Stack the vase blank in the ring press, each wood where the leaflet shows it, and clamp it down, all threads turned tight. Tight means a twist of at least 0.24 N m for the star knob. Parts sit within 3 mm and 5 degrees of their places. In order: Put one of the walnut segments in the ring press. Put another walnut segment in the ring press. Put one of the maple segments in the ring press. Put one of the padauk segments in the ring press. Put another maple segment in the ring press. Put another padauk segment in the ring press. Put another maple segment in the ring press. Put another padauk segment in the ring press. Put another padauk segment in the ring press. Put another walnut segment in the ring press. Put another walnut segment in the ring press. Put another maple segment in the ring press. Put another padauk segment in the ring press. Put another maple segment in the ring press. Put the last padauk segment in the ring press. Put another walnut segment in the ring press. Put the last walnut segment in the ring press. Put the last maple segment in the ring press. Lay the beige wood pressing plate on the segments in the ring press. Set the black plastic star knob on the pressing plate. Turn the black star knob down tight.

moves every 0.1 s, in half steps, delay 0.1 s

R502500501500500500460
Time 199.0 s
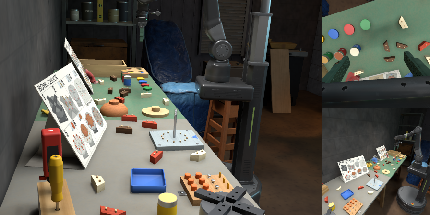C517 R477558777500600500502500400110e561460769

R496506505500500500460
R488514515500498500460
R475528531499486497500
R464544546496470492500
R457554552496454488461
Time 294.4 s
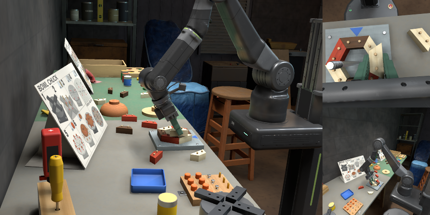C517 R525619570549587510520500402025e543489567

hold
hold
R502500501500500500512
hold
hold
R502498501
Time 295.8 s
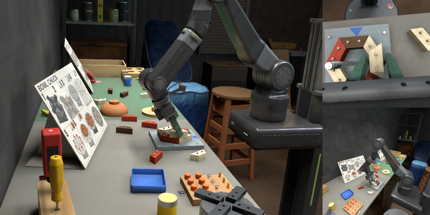C517 R524615570549587510520500402037e545486568

R501400503500504500500
R498382508500510500500
R493380515500516500500
R481402535501518498500
R466436557501518498519
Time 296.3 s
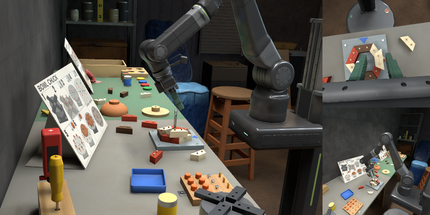C517 R523589572549587505511500401037e560472579

R454484577500520500500
R446524591500520500500
R443552594501520498500
R446568591500522500500
R447574589500522500500
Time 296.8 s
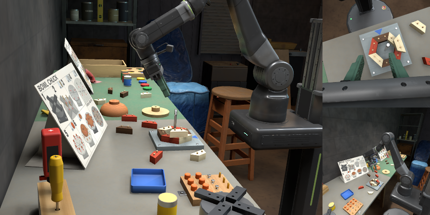C517 R509591595550586496492500400056e546480592

R448574587502520501500
R450570584502516501500
R456562577501512503500
R469546556
R480530533
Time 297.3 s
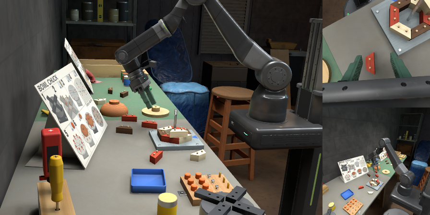C517 R496610617549587488476500403056e531495605

R492514514
hold
R502498501500500500500
hold
R501500498
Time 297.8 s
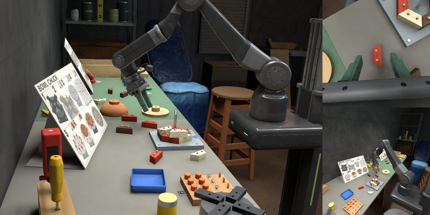C517 R494613621548587488476500403056e529497606

hold
hold
R502498497
hold
hold
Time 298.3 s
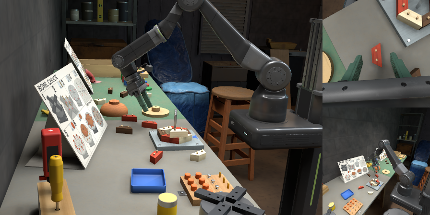C517 R494613620548587488476500403056e529497606

hold
R507516500500500500492
R513536498
R518556497
R518568497502502501500
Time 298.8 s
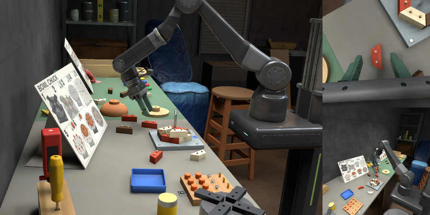C517 R496620620549587488476500403052e526500606

R513560498
R507540500
R505518499
hold
hold
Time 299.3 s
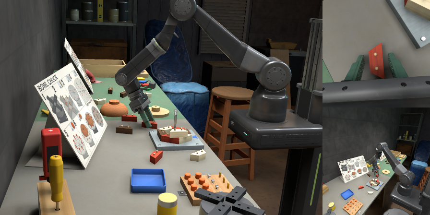C517 R498630620548587488475500403048e523506606

R500498500500500500460
R500500500500500500460
R503500499500500500460
hold
R503498499500500500467
hold
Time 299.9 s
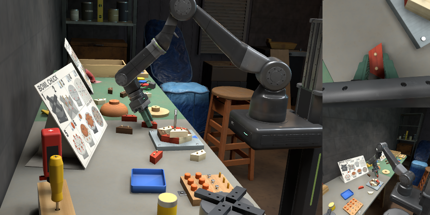C517 R498630620548587488475500403025e523506606

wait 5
R501482498
R501464498
R505440491500504500500
R508420479500510500500
R516416454500522500500
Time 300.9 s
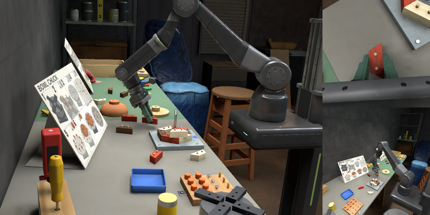C517 R498618617548587486472500404025e529497605

R523426427500532500500
R529444405500538500500
R534462392498540499500
R537476384498542499500
R537488384498542499500
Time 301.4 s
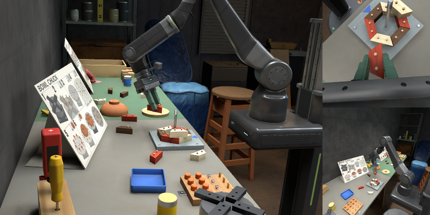C517 R506604592540587471440501420025e542483596

R534500392498536499500
R528510410499526502500
R519520441499516502500
R510524471
R504516489
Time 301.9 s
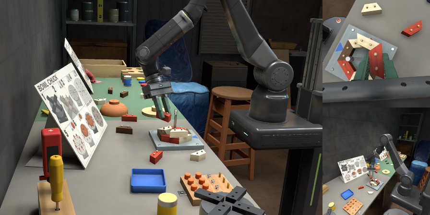C517 R512608571533587463425500434025e546480588

hold
hold
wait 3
R501498503
hold
hold
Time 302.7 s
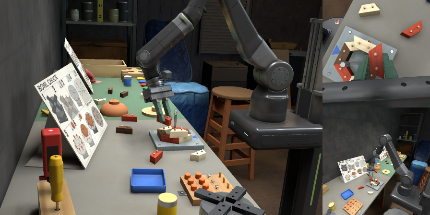C517 R512608571533587463425500434025e546481588

R502500501
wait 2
R502514501
R503530502
R505536503
R507534504
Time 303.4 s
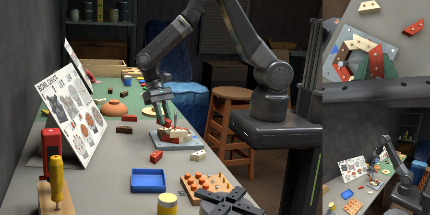C517 R512613572533587463425500434025e542484587

R505526503
R503520502
R502516501
R503512499
R503506499
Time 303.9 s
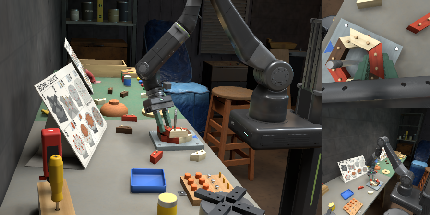C517 R512620572533587463425500434025e539487587

hold
hold
R503500499500500500512
hold
hold
hold
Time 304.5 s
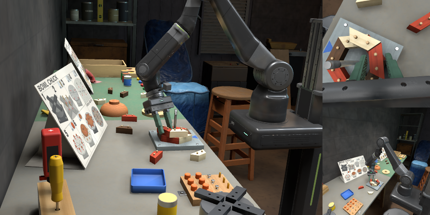C517 R513620572533587463425500434037e538487587

hold
R502480501
R501460498500502500500
R499446490502508501500
R496442476503518502500
R490458454509540505500
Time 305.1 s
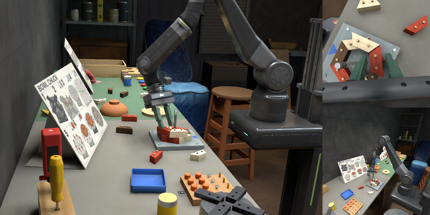C517 R512609569530587462420500439037e546480587

R483480439512558507500
R481496430514568508500
R481504430515572507519
R483510434515570502500
R482512436515570502500
